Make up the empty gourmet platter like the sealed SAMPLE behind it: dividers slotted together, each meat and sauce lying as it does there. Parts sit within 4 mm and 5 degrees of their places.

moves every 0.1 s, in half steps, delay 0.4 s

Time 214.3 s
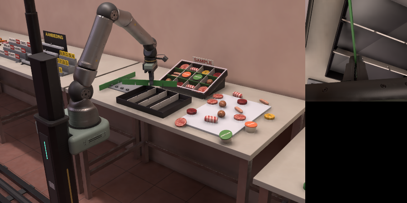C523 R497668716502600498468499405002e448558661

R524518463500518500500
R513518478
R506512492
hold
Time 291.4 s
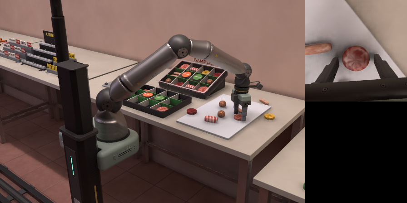C523 R602682633500600500521500402073e526585602

R500500500501500498497
hold
hold
hold
hold
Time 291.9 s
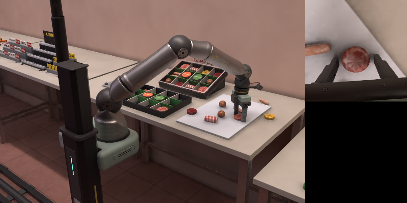C523 R602683633500600499521500402073e527585602

R500500500500500500497
hold
R500500500500500500497
hold
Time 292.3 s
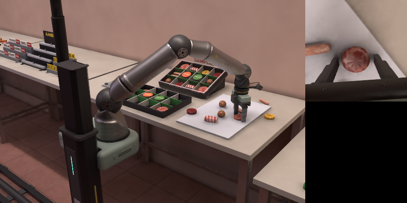C523 R602683633501600500521500402070e526585602

R500500500500500500497
hold
R500500500500500500497
hold
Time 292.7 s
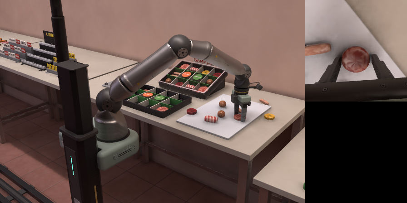C523 R602683633501600500521500402064e526585602

R500500500500500500497
hold
hold
hold
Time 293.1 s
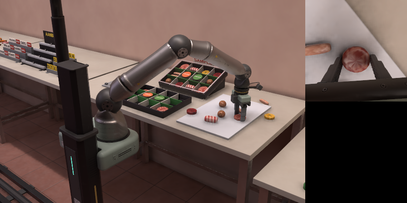C523 R602683633501600500521500402058e526585602

hold
hold
R500500500500500500497
R500500500500500500496
R500500500500500500509
R500500500500500500497
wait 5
R500492500
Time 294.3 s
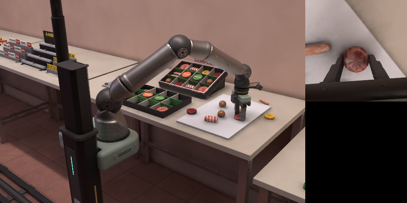C523 R602683633501600500521500402052e526585602

R500480500
R494464505
R482450514
R461450534499502502500
R435464557499504502500
R416480573500504500500
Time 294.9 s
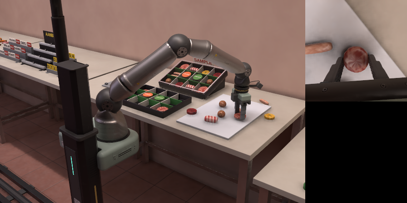C523 R602680633501600500521500402051e526584602

R410492576500504500500e455458522
R408498577502504501500
R409500580502506501500
R406498581500506500500
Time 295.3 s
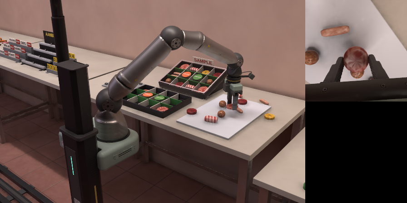C523 R591671642500600500519500402051e519576605

R407500579500506500500
R408500577500506500500
R410500578499506502500
R410500578500506503500e474492530
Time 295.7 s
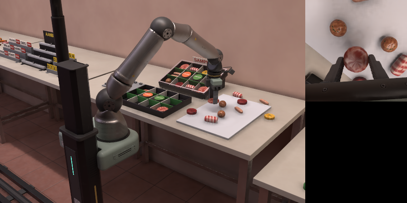C523 R571670660500600500515500401051e509568611

R410500578502506501500e475492529
R408498577500506500500e473494535
R407500579500506500500
R407502579502506501500
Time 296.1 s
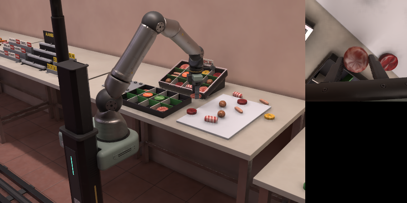C523 R551670677500600500511500401051e500563619

R409500580502506501500
R410498578500504500500
R410500578500504500500
R408500577500504500500
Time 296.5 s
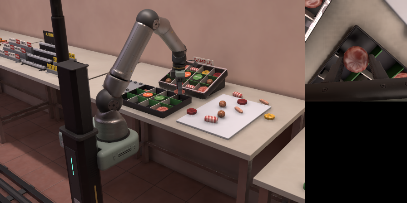C523 R531671694500600500506500400051e495562627

R409500580500504500500e482516549
R412504575500504500500
R424508566502504501500
R440510550
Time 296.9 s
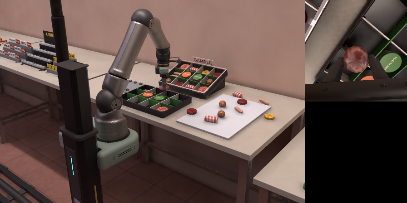C523 R511670712500600500502500400051e489563637

R464512531
R484512516
R494506505
hold
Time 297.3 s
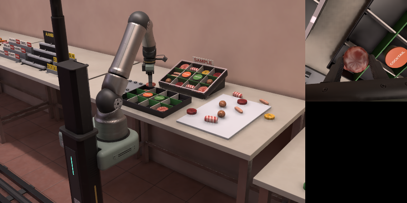C523 R492672727500600500499500400051e484567648

hold
hold
R500510500
R500520500
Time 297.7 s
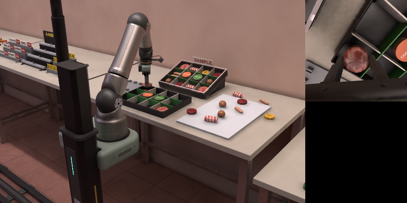C523 R489674730500600500499500400051e483569652

R501528498
R501530498
R500524500
R499514502
R498506499
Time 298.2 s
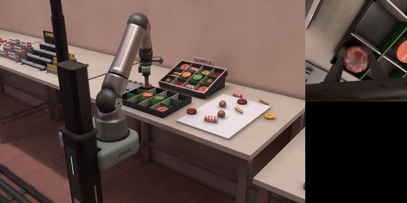C523 R489676730500600500499500400051e483570653

hold
R500500500
hold
R500500500498500499510
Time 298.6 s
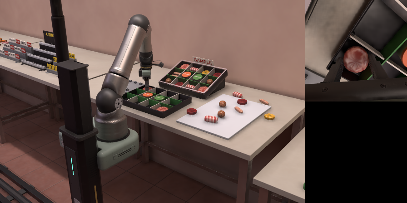C523 R489681730500600500499500400051e484572655

hold
hold
hold
R500498500
R500486500
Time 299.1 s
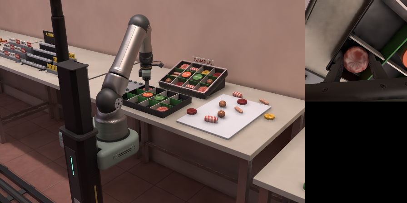C523 R489681730500600500499500400053e484572655

R501470498
R506456492
R516450477500498500500
R540462447500496500500e511470446
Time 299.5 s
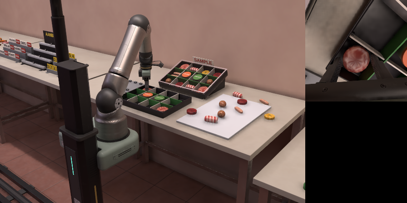C523 R489681730500600500499500400061e484572655

R561478421499492502500
R572490406499490502500
R572496402500490500500
R575498398500488500500
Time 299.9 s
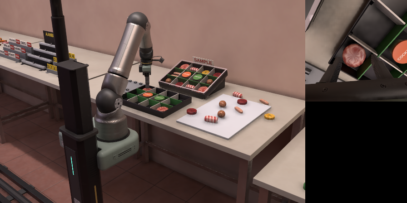C523 R490672728501600500500500400061e482567650

R576500397500488500500
R575500398500488500500
R576500400500486500500
R576500400498486499500e508492447
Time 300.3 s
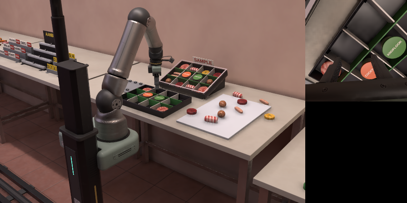C523 R505669708500600500507500400061e485561635

R575500398498488499500
R575502398499488502500
R574504403500490500500
R566518410498492499500
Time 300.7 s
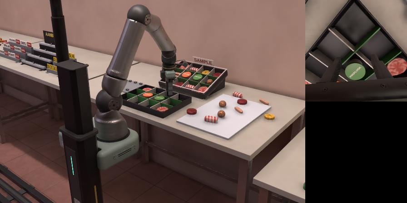C523 R522669686500600501517501401061e486556622

R556528422498494499500
R536532452500496500500
R515530479
R503518495
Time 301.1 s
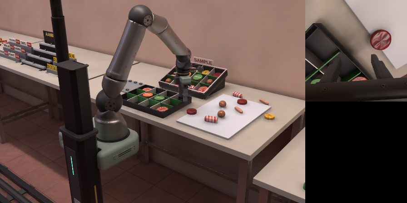C523 R538670664500600501525501403061e488555612

hold
hold
R500500503
hold
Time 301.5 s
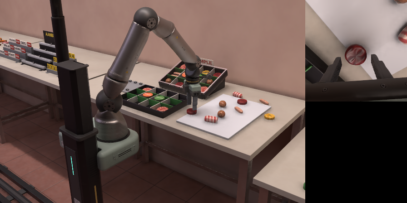C523 R546676652500600500528500404061e493558609

hold
R500500500500494500505
R500500503500482500500
R500502503500480500500
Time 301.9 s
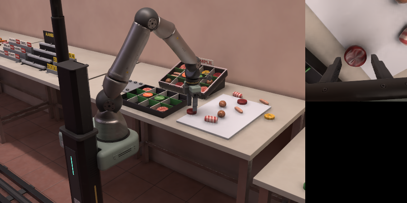C523 R546677652500600500528500404061e494558609

R499508502
R500510500
R500510500
R500510500
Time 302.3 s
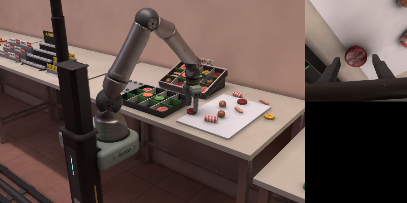C523 R546677653500600500536500407066e494558609

R500510500
R500510500
R500508500
R500508500
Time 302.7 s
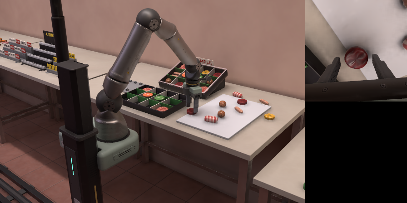C523 R546679653500600500538500408066e495559609

R500510500
R500510500
hold
hold
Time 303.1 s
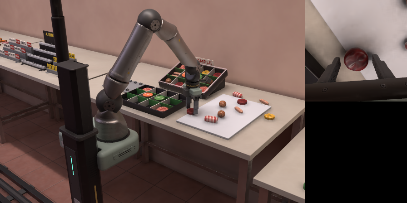C523 R546681653500600500538500408066e497559610

hold
R500500500500500500497
R500500500500500500496
hold
R500500500500500500497
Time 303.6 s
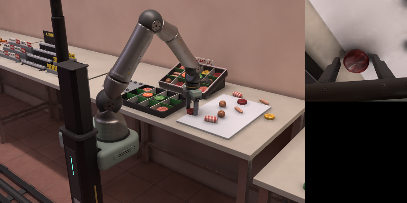C523 R546683653500600500538500408066e498560610

hold
R500500500500500500497
hold
R500500500500500500497
